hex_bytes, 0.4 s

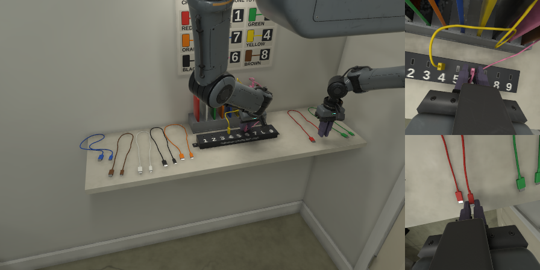R 505 689 1052, -2 100 3, 98 1 19, 11. L 186 677 1080, -13 87 49, 97 -1 26, 21. Base. Camera 1514, 1 56 83, 100 -1 0

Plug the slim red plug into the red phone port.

8A163266D95DACC6BDFFE800800800800800800C5C800800800
